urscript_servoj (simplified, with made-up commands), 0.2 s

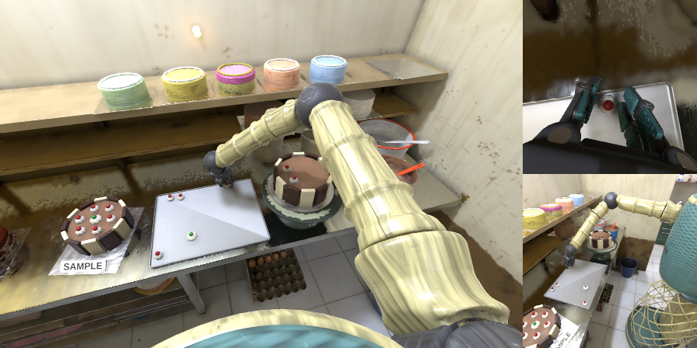R joints 98 15 42 78 78 48 -78, 922 -119 852, 37 -19 -91, -47 -88 0, 41. Torso joints 787. Base. Camera 129 -27 1641, 69 -24 -69, -32 -95 0
servoj([1.7035, 0.2643, 0.7282, 1.3541, 1.3663, 0.8291, -1.3673])
rq_move(161)
set_torso([0.787])
set_base([0.000, 0.000, 0.0000])

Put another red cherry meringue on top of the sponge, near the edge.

rq_move(191)
set_base([0.000, 0.000, 0.0001])
